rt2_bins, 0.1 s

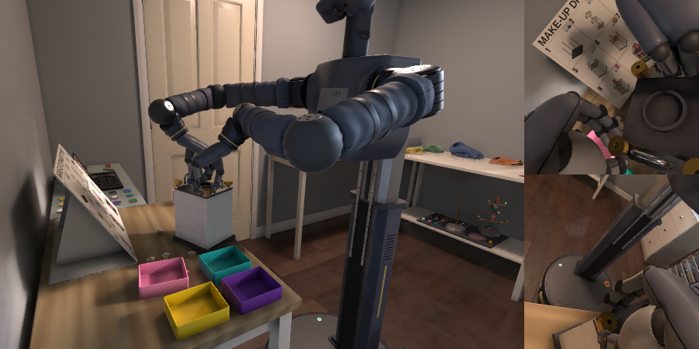R 447 -204 191, 0 0 -100, -96 26 0, 17, tips 13 30 124, 25 60 126, 7 63 125, -9 40 60, -21 40 54. L 465 -54 190, 0 0 -100, -97 26 0, 17, tips 18 -30 124, 24 -63 126, 6 -60 125, -9 -40 60, -21 -40 55. Base. Camera 649 680 437, -41 -87 -26, -91 42 3

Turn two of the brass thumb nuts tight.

0 128 128 128 128 127 100 251 129 129 128 128 128 128 128 127 128 128 128 128 128 128 127 128 128 128 128 128 100 251 128 127 127 128 129 127 128 128 128 128 128 127 128 128 128 128 128 128
